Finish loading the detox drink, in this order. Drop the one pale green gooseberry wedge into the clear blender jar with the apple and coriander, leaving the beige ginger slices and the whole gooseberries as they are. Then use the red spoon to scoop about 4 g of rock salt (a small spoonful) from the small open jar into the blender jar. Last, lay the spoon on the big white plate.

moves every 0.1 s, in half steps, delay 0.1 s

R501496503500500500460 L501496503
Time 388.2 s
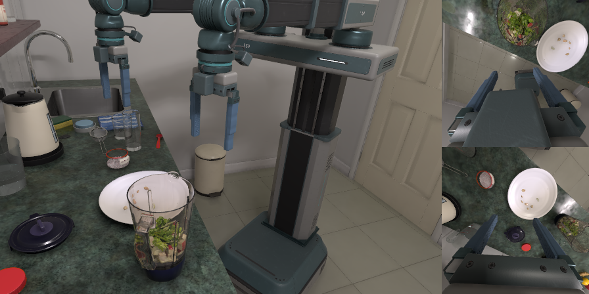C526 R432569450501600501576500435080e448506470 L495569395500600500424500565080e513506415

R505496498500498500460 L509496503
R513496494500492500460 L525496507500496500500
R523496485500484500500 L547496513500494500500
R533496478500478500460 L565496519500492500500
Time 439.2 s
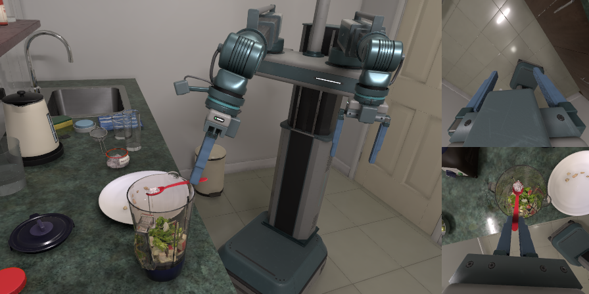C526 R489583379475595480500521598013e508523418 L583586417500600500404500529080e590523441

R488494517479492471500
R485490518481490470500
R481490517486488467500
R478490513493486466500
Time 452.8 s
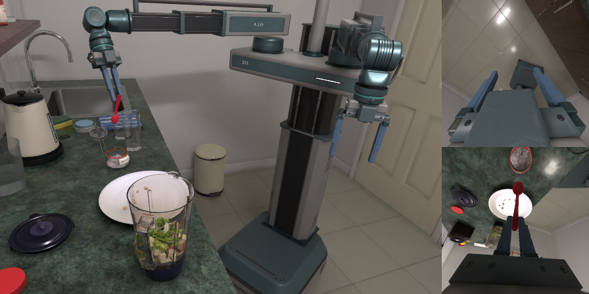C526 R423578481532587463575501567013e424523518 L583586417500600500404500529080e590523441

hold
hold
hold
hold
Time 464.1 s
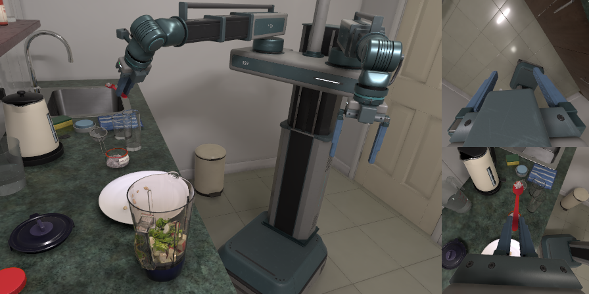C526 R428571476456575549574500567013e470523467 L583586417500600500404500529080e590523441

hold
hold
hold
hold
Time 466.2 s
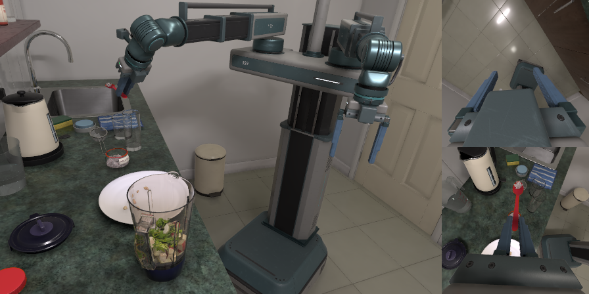C526 R428571476456575549574500567013e470523467 L583586417500600500404500529080e590523441

hold
hold
hold
hold
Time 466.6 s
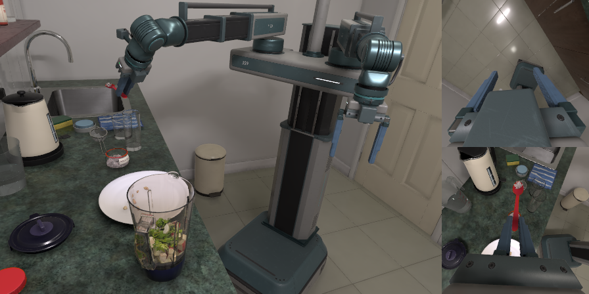C526 R428571476456575549574500567013e470523467 L583586417500600500404500529080e590523441

hold
hold
hold
hold
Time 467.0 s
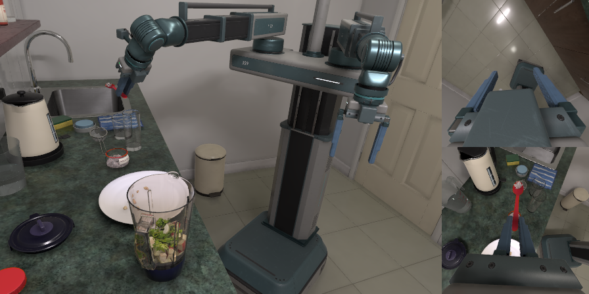C526 R428571476456575549574500567013e470523467 L583586417500600500404500529080e590523441

hold
hold
hold
hold
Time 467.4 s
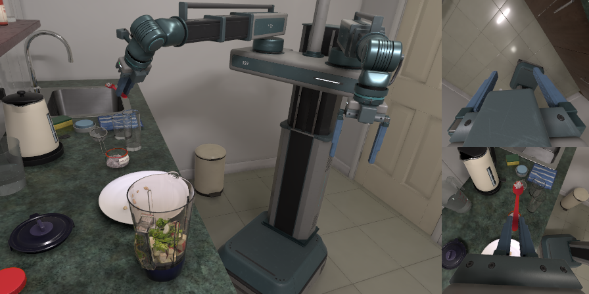C526 R428571476456575549574500567013e470523467 L583586417500600500404500529080e590523441

hold
hold
hold
hold
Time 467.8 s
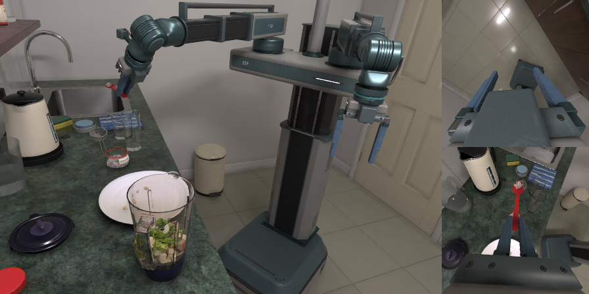C526 R428571476456575549574500567013e470523467 L583586417500600500404500529080e590523441

R502496501
R507494492502498501500
R516490480503496503500
R528488463505492504500
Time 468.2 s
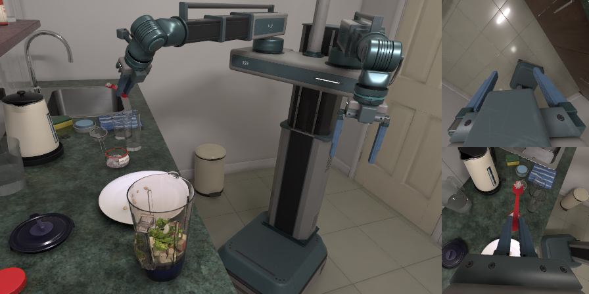C526 R429571474455575549574500568013e472523464 L583586417500600500404500529080e590523441

R537488450505486504500
R549488430505482504500
R558488415502480505500
R563490408501478504500
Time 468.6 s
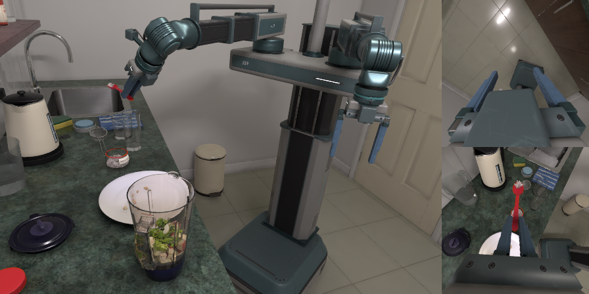C526 R438569461448572546566500575013e484523453 L583586417500600500404500529080e590523441

R563492408501476503500
R561494407502476501500 L501496503
R561496407500478500500
R562496405498478499500
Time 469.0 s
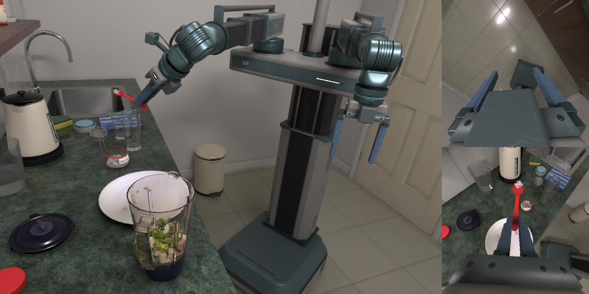C526 R451568440439570537552500585013e500523440 L583586417500600500404500529080e590523441

R562496405500476500500
R561496407500476500500
R561498407498476499500
R560498405498476499500
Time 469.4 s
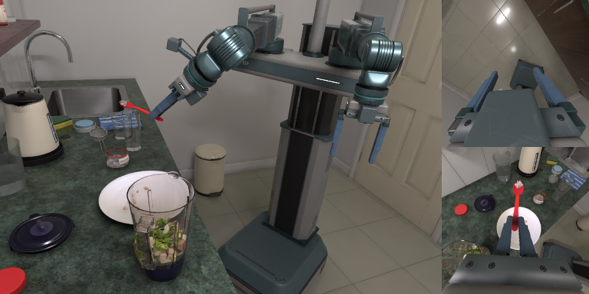C526 R465568419433570526536500593013e514523427 L583586417500600500404500529080e590523441

R560496405500476500500
R560496405500474500500
R560496405498474499500
R558498404499474497500
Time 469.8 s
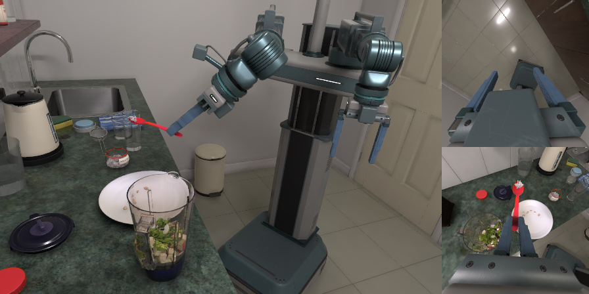C526 R476568401430570515521500598013e524523417 L583586417500600500404500529080e590523441

R555504405499476496500
R544522425498480482500
R534538448498486471500
R514544478496492464500
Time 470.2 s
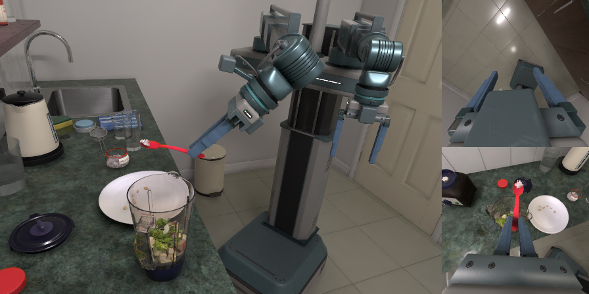C526 R488570381432574503504500600013e533523405 L583586417500600500404500529080e590523441

R501542496493498461500
R495536507488498462500
R495528509482498466500
R494518511477496468500
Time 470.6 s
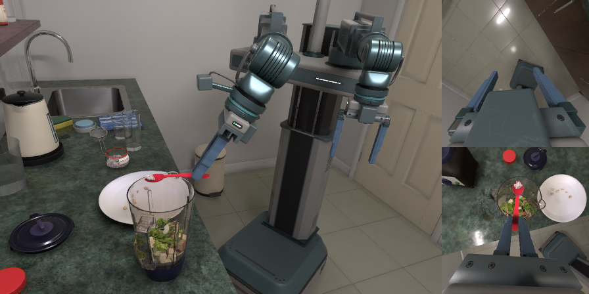C526 R490580377454589496500504600013e522523405 L583586417500600500404500529080e590523441

R491512512475496470500
R490504516475496470500
R489498517475494470500
R487494519477490470500
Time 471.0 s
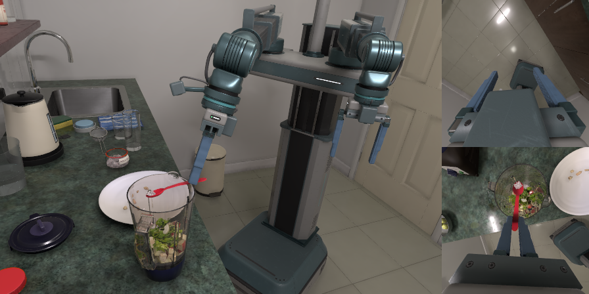C526 R488583380479595477501524597013e505523421 L583586417500600500404500529080e590523441

R484490520479490469500
R481490517487490466500
R480488514494488464500
R477486511496486464500
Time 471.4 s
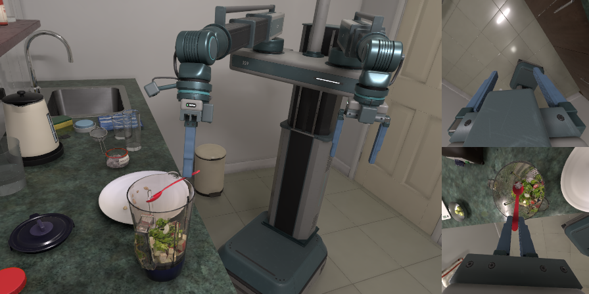C526 R485582383505593465501535593013e488523429 L583586417500600500404500529080e590523441

R476482513498486463500
R474478512500486464500
R473474509500486464500
R476472508499488468500
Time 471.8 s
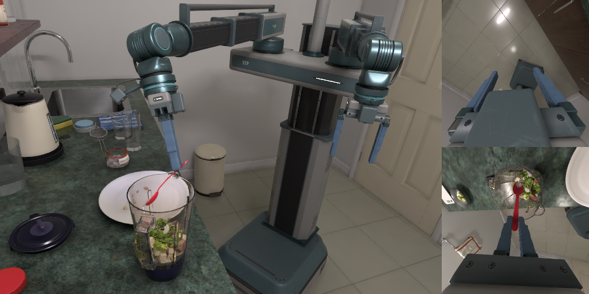C526 R479579385533588466501536593013e467523429 L583586417500600500404500529080e590523441

R480474508499490474500
R489480507499492485500
R494488504501496492500
R499492502
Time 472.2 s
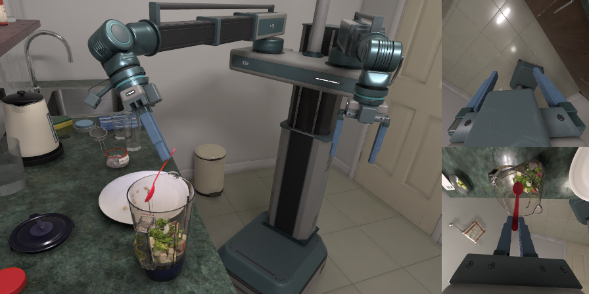C526 R475575386549581468500537593013e457523428 L583586417500600500404500529080e590523441

hold
hold
hold
hold
